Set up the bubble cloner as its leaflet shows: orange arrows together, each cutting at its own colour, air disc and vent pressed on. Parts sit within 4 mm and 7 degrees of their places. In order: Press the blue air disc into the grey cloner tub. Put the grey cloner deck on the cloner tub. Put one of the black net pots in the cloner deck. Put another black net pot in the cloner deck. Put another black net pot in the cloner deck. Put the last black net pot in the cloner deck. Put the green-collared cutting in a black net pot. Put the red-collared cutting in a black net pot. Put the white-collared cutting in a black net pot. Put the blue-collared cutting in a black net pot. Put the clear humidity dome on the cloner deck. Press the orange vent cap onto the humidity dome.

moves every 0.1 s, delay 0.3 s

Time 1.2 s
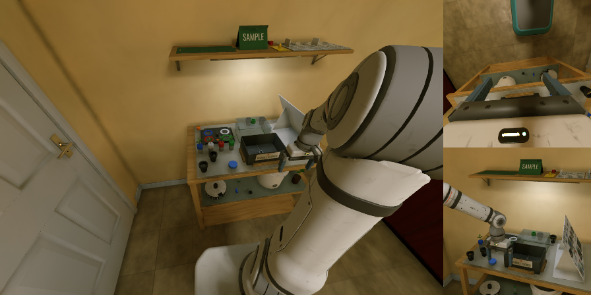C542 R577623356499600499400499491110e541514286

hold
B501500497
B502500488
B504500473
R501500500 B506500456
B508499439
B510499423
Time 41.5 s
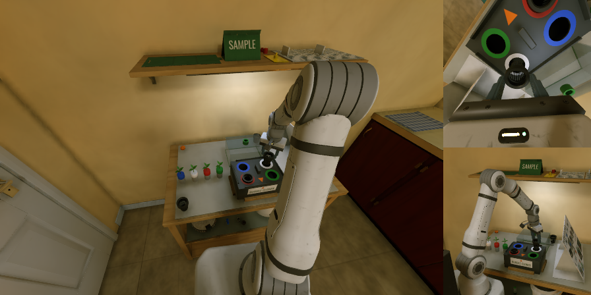C542 R564640394507599513412500547054e544523315

R500522500
R500531500
R500531501
R499525500
R499517500
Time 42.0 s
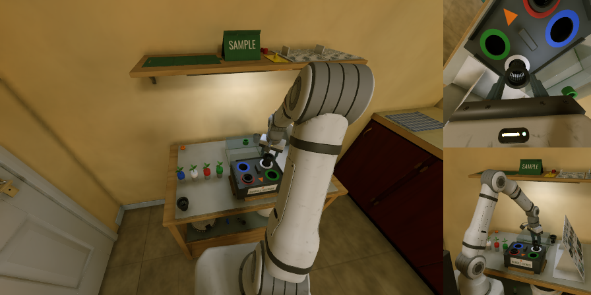C542 R564645394507599512412500547054e545526319

R500508500
hold
hold
R500500500500500500500
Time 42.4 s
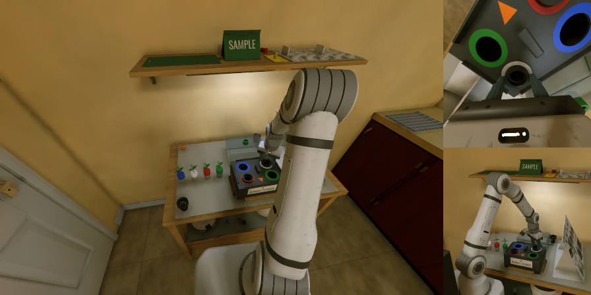C542 R564654394507599513412500547054e546528324

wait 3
R500501500500500500520
R500502499
R500503499499500501500
hold
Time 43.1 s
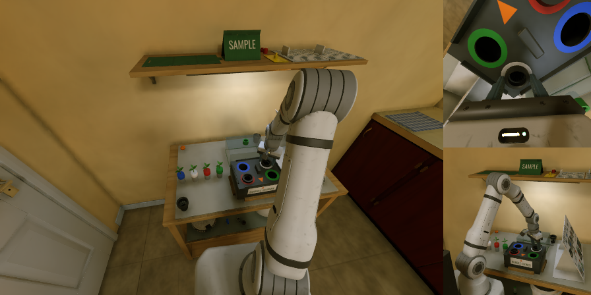C542 R564654394507599513412500547054e546528324

hold
hold
hold
hold
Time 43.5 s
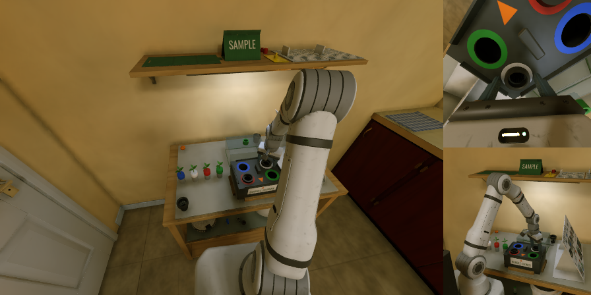C542 R564655394506599512412500547074e546529324

R500495500
R500484500
R501472506501501499500
R501463520502502499500
R501463536502502499500
R502473549501502499500
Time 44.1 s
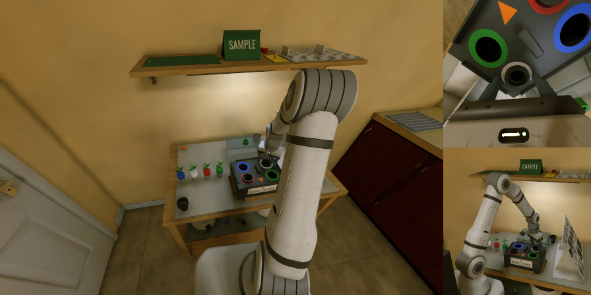C542 R564651394506599512412500547074e545527321

R502486556501502499500
R502497560502503499500
R502503560502503499500
R503508560502503499500
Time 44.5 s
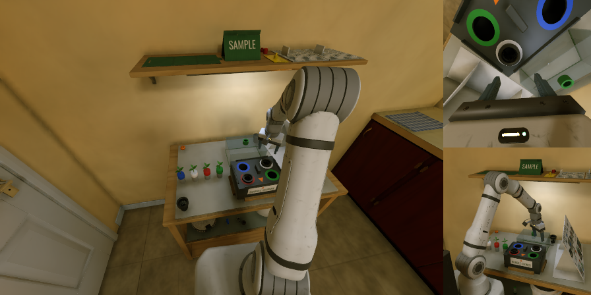C542 R565638409508599514413500549074e545530327

R503512560502502499500
R502516558503502499500
R502519557503502499500
R502523556503503499500
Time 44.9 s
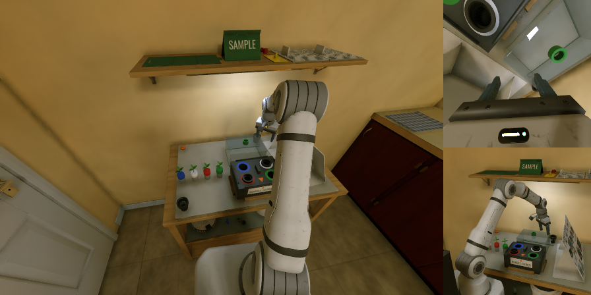C542 R566640433510598515415500553074e546544343

R503528554
R502534550502502499500
R502536542502502499500
R501535529502502499500
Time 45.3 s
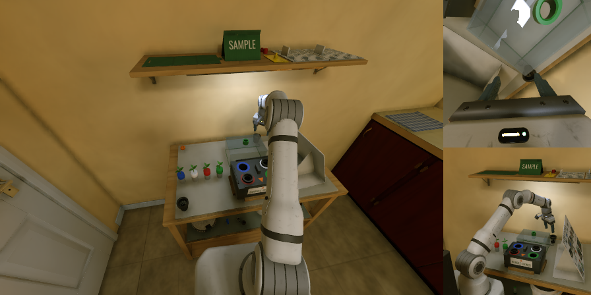C542 R567648456512598517417500556074e547566359

R501528516502501499500
R500515506
hold
hold
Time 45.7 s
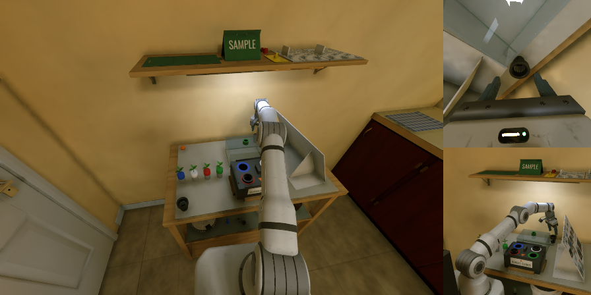C542 R568662470513597518418500558074e548590368

hold
R500506500501500500492
R499511500
R499514500
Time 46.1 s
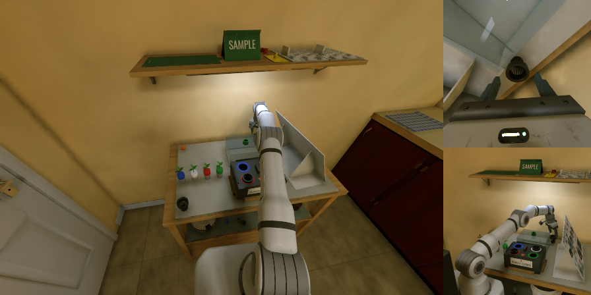C542 R568664471514597519418500558074e547591369

R499511500
R500507500500500500492
hold
R500500500500500500494
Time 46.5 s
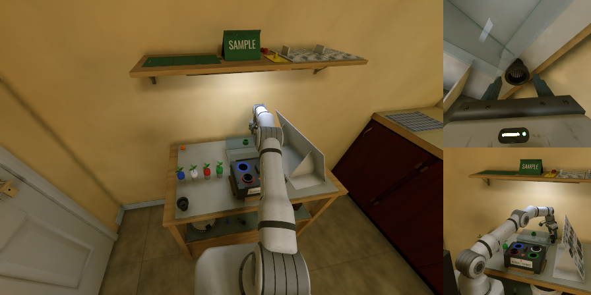C542 R568669471514597520418500558066e547592369

hold
hold
hold
hold
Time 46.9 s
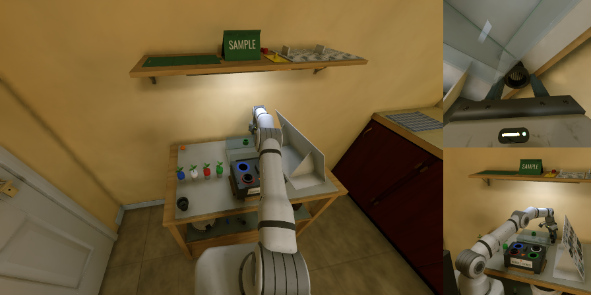C542 R568670471514597520418500558054e547593369

R500486500
R500471500
R500453500
R500446497
R497442493
R493445486499499500500
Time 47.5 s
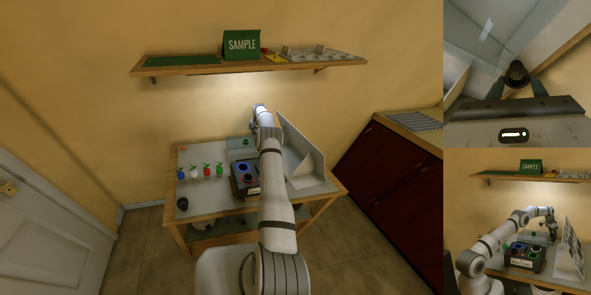C542 R568662472514597520418500558054e547588368

R489456473500498500500
R487468461500498500500
R486478450500498500500
R485484445499498500500
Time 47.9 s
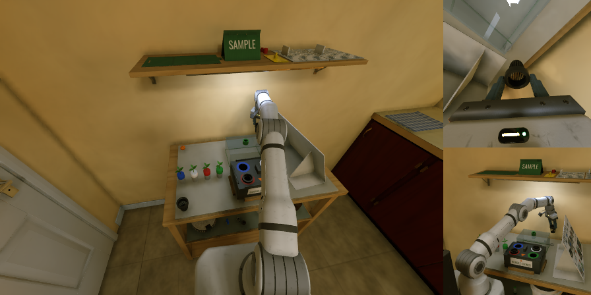C542 R566641468514597520418500557054e546572363

R484490443499498500500
R482493442499497500500
R480496442
R479499443499498500500
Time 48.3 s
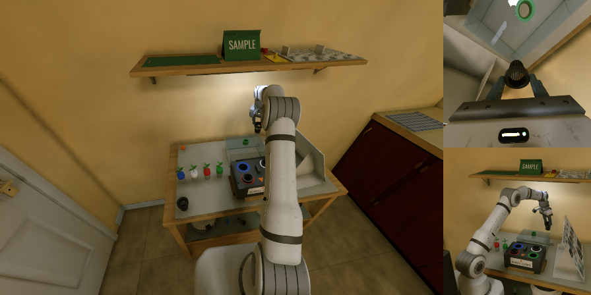C542 R560632449513597521416500555054e542546345

R477502444499498500500
R475504445499497500500
R474506446
R473507447499498501500
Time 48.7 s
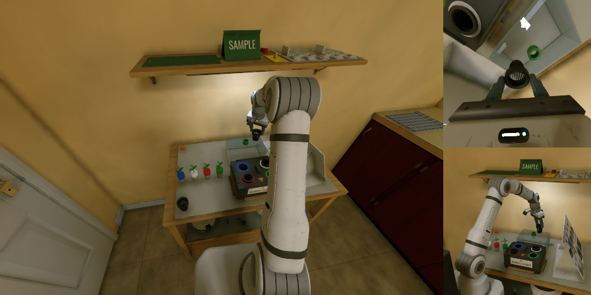C542 R552631426513597521415500552054e538531328

R472509448499498501500
R471512449500497500500
R475514458500498500500
R482515469
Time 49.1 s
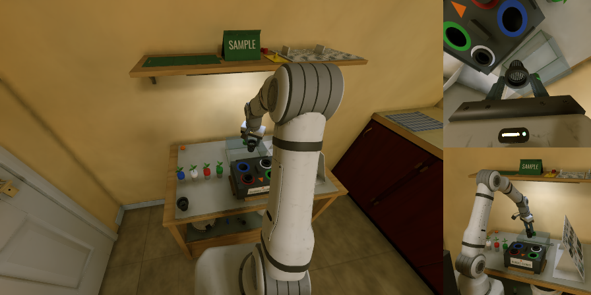C542 R539633402512597521413500549054e534522314

R491511484
hold
hold
hold
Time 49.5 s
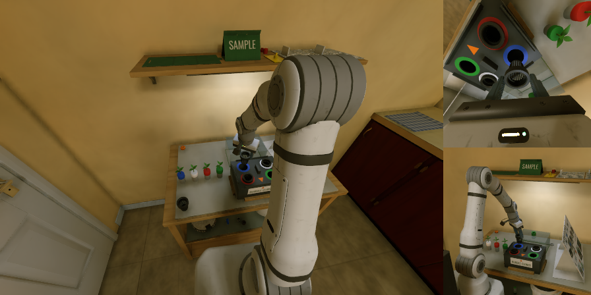C542 R532638389512597522412500547054e531520307

hold
R501511499
R501523499
R501532500
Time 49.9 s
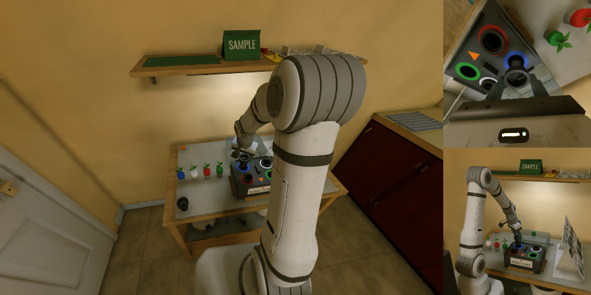C542 R531639389511597522412500547054e531520307

R500531501
R500525500
R500517499
R500509499
